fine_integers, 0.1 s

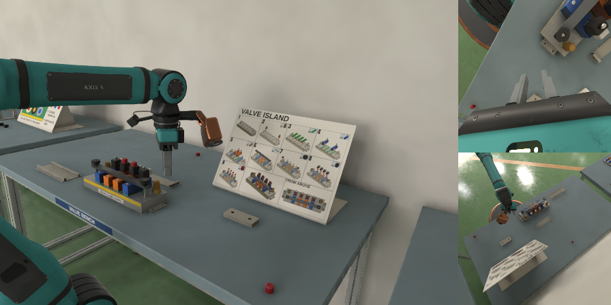R 306 -93 148, 1 2 -100, 76 65 1, 28. Camera -385 -568 469, 88 37 -31, 40 -92 4
30649,-9339,14761,-13172,-28508,-258,2805

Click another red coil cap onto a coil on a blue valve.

28098,-14913,14708,-16318,-26838,53,2804
